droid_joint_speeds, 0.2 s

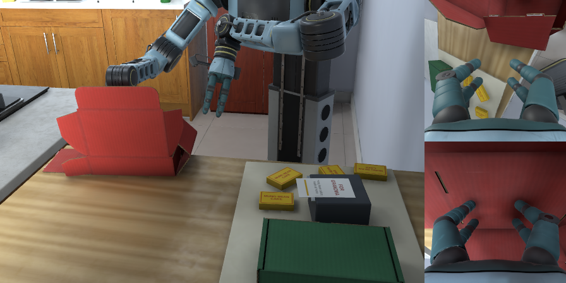R joints 45 11 -40 67 35 -87 -98, 581 -101 21, 15 12 -98, -63 78 0, 63, tips 19 -40 131, 19 40 131, -19 40 131, -19 -40 131. L joints 85 27 -98 128 50 -102 145, 411 75 158, 54 18 -82, -55 -66 -51, 46, tips 19 31 131, 19 -31 131, -19 -31 131, -19 31 131. Torso joints 756. Base. Camera 1214 876 616, -63 -64 -44, -70 72 -3

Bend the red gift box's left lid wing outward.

[0.01, 0.00, 0.00, 0.02, 0.00, -0.02, 0.01, 0.40, 0.000, 0.000, 0.000, 0.000, 0.000, 0.000, 0.000, 0.000, 0.000, 0.000, 0.000, 0.000, -0.05, 0.07, 0.38, -0.11, 0.06, -0.01, 0.79, 0.59, 0.000, 0.000, 0.000, 0.000, 0.000, 0.000, 0.000, 0.000, 0.000, 0.000, 0.000, 0.000, -0.009, 0.000, 0.000, 0.00]
